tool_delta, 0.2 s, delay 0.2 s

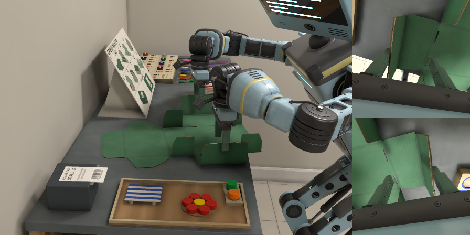R 96 581 1558, 1 100 -5, -15 5 99, 76. L 149 582 1214, 0 100 7, -15 -6 99, 76. Base. Camera 665, 1 39 92, 100 -2 0

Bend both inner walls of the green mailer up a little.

R500504481501500500499 L501496481499500500499 B500500500
